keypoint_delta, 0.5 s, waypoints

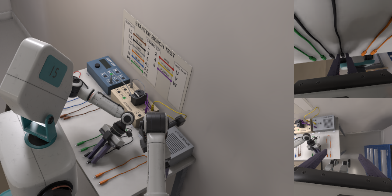R 115 904 669, 10 96 26, 39 20 -90, 128. L -134 1292 932, -60 65 -46, 61 0 -79, 22. Base. Camera 1309, 7 68 73, 100 -10 0

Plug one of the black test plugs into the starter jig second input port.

R500500500 L500500500487500518514500484 B500500500
